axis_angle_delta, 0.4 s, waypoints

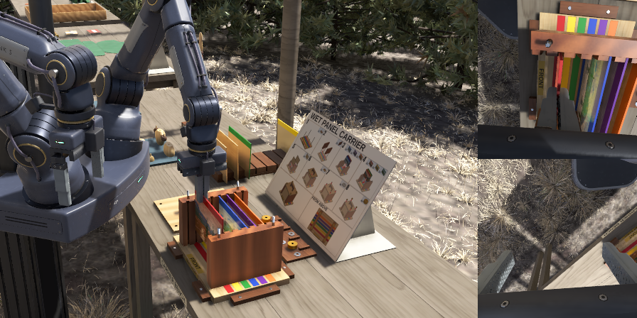R 269 -372 1141, 0 0 -100, 0 100 0, 110. L 385 -27 961, 0 0 -100, 76 65 0, 2. Base. Camera 800 -1221 1629, -24 88 -41, 96 27 2

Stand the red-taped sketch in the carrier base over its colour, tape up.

right position: 0.0 0.0 0.0
left position: 0.0 0.0 -3.9; rotation: 0.03 0.10 -0.99 0.5; gripper: 1.3
base: 0.0 0.0 0.0
